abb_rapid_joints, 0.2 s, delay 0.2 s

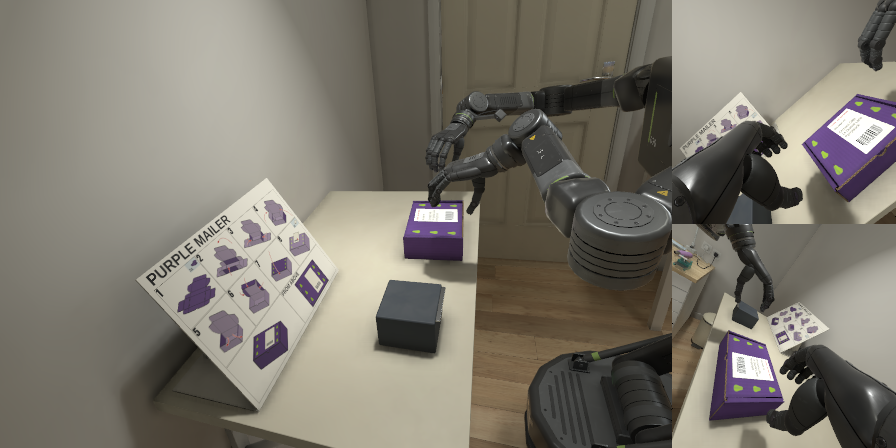R joints 69 54 -63 97 108 -46 -37, 526 -142 976, 17 35 -92, 40 83 39, 54, tips 14 11 124, 21 80 125, 4 80 126, -12 80 122, -27 80 110. L joints 79 47 -74 128 37 -84 71, 481 126 994, 26 -3 -97, -96 11 -26, 60, tips 15 -9 125, 21 -84 126, 4 -84 125, -12 -85 121, -27 -87 109. Torso joints 274. Base. Camera 409 942 1382, 37 -81 -45, -93 -34 -14
T_ROB_R: MoveAbsJ [69.1,53.8,-63.3,96.9,108.5,-45.7,-36.6], vmax, fine, tool0;
T_ROB_R: g_MoveTo 54.4;
T_ROB_R: Set_thumb [14.4,11.1,124.4];
T_ROB_R: Set_index [21.1,80.5,125.5];
T_ROB_R: Set_middle [3.7,80.4,125.5];
T_ROB_R: Set_ring [-12.3,79.6,121.7];
T_ROB_R: Set_little [-26.9,79.9,109.9];
T_ROB_L: MoveAbsJ [79.1,46.6,-73.5,128.1,36.7,-83.6,70.9], vmax, fine, tool0;
T_ROB_L: g_MoveTo 60.3;
T_ROB_L: Set_thumb [14.5,-8.7,124.8];
T_ROB_L: Set_index [21.0,-84.1,125.6];
T_ROB_L: Set_middle [4.0,-83.9,125.2];
T_ROB_L: Set_ring [-12.3,-85.1,121.5];
T_ROB_L: Set_little [-27.4,-86.6,109.2];
Set_torso [274.3];
Set_base [0.0,0.0,0.0];

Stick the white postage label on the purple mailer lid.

T_ROB_R: MoveAbsJ [71.8,59.1,-63.9,101.3,103.8,-46.3,-27.1], vmax, fine, tool0;
T_ROB_R: g_MoveTo 59.6;
T_ROB_R: Set_thumb [14.4,10.1,124.1];
T_ROB_R: Set_index [21.1,83.9,125.4];
T_ROB_R: Set_middle [4.1,84.1,125.4];
T_ROB_R: Set_ring [-12.3,85.0,121.7];
T_ROB_R: Set_little [-26.9,86.9,108.9];
T_ROB_L: MoveAbsJ [79.0,46.4,-73.6,127.9,36.6,-83.7,71.0], vmax, fine, tool0;
T_ROB_L: Set_thumb [14.6,-8.8,124.9];
T_ROB_L: Set_index [21.0,-84.7,125.6];
T_ROB_L: Set_middle [4.1,-83.9,125.9];
T_ROB_L: Set_ring [-12.2,-85.3,121.4];
T_ROB_L: Set_little [-27.5,-86.9,109.2];
Set_base [0.1,0.1,0.0];
